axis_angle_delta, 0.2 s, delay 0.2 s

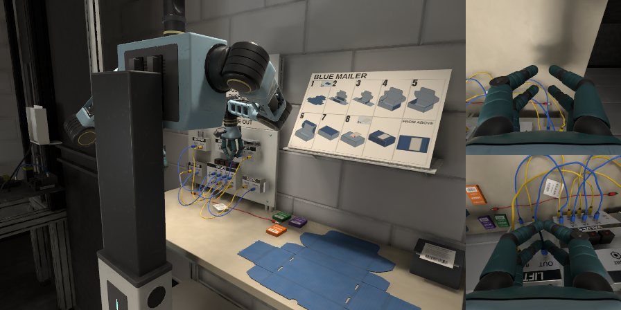R 448 117 258, 14 1 -99, 12 99 2, 0, tips 19 -6 131, 19 6 131, -19 7 131, -19 -8 132. L 240 385 166, 0 0 -100, 0 100 0, 15, tips 19 16 131, 19 -16 131, -19 -15 131, -19 16 131. Base. Camera -489 -672 520, 75 63 -21, 65 -76 2

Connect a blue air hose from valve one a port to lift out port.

right position: 0.5 0.0 0.0; rotation: 0.11 -0.96 -0.27 0.1; thumb: 0.0 0.4 -0.2; index: 0.0 -0.8 -0.3; middle: 0.0 -0.9 -0.4; ring: 0.0 1.0 -0.5
left position: 0.1 0.0 0.0; thumb: 0.0 0.0 0.0; index: 0.0 0.0 0.0; middle: 0.0 0.0 0.0; ring: 0.0 0.0 0.0
base: 0.0 0.0 0.0
